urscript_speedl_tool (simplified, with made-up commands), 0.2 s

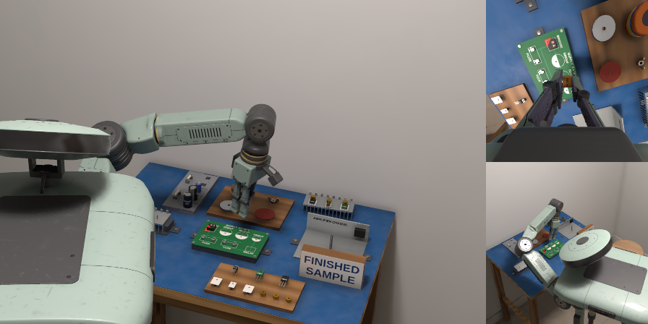R 42 1060 1697, -13 99 10, 60 0 80, 14. Base. Camera 1157, 2 48 88, 100 -4 0

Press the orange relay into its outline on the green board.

speedl(in_tool([-0.180, -0.130, 0.047, 0.13, 0.12, -0.88]), a=5)
rq_move(255)
set_base([0.000, 0.000, 0.00])
